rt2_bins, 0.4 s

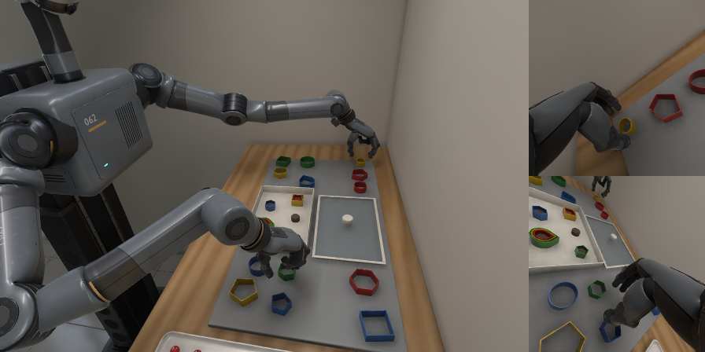R 563 -149 85, 0 -1 -100, 76 64 -1, 46, tips 17 16 124, 26 78 125, 6 78 124, -13 40 66. L 756 440 64, 0 1 -100, -100 -2 0, 50, tips 17 -14 124, 27 -80 125, 6 -80 125, -13 -40 67. Base. Camera 671 -593 606, -23 82 -53, 97 22 -9

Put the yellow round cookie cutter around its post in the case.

0 128 128 128 128 128 128 133 128 128 128 128 128 128 128 128 128 128 128 128 129 129 124 127 126 128 147 128 124 128 128 133 128 128 132 128 128 128 128 128 128 128
